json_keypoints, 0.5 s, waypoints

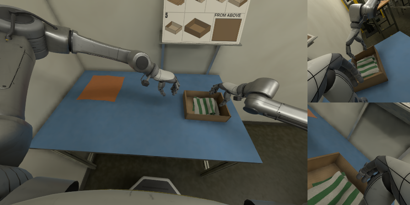R 611 -323 912, 9 11 -99, 93 35 12, 73, tips 11 6 134, 25 95 135, 7 96 136, -11 96 131. L 557 -37 987, 4 -14 -99, -26 96 -14, 32, tips 15 -27 134, 25 -75 135, 6 -75 135, -11 -75 132. Base. Head 5 50. Camera 133 5 1413, 64 6 -77, 9 -100 0
{"right": {"points": [599.5, -335.7, 1031.2, 567.4, -339.2, 906.6, 653.9, -306.7, 918.2], "thumb": [11.3, 6.1, 133.8], "index": [24.9, 95.1, 135.3], "middle": [6.6, 95.8, 135.5], "ring": [-11.3, 96.1, 131.4]}, "left": {"points": [552.8, -20.4, 1106.0, 550.7, -11.9, 983.6, 564.2, -61.3, 990.8], "thumb": [14.7, -27.0, 134.0], "index": [24.9, -74.6, 134.8], "middle": [6.1, -75.4, 134.9], "ring": [-11.2, -75.2, 131.6]}, "base": [0.0, 0.0, 0.000], "head": [0.086, 0.871]}

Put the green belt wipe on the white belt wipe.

{"right": {"points": [619.9, -333.5, 980.5, 576.3, -330.8, 859.5, 667.8, -313.4, 862.7], "thumb": [11.0, 6.5, 133.8], "index": [24.9, 95.3, 135.3], "middle": [6.6, 95.9, 135.5], "ring": [-11.3, 95.9, 131.4]}, "left": {"points": [552.6, -20.2, 1106.1, 550.5, -11.7, 983.6, 564.0, -61.4, 990.9], "thumb": [14.6, -27.1, 134.0], "middle": [6.1, -75.2, 134.8], "ring": [-11.2, -75.2, 132.2]}}
